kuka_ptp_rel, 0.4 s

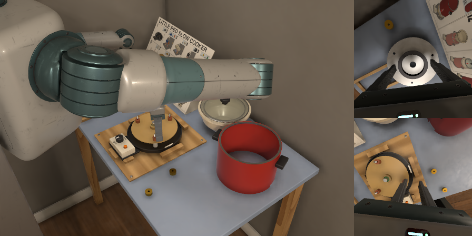R joints 70 23 -106 112 -117 75 -36, 456 -54 115, 1 0 -100, -75 -66 -1, 40. L joints 49 28 -59 61 55 -79 78, 686 297 34, 0 0 -100, 79 -62 0, 120. Torso joints 885. Base. Camera -251 -666 961, 62 46 -64, 58 -81 -2

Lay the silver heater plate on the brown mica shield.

R: PTP_REL {A1 -1.33, A2 5.56, A3 -6.01, A4 2.52, A5 -5.59, A6 -5.25, A7 -15.61}
L: PTP_REL {A1 -0.22, A2 0.21, A3 0.01, A4 0.51, A5 -0.30, A6 0.31, A7 0.31}
L: GRIP(89.4)
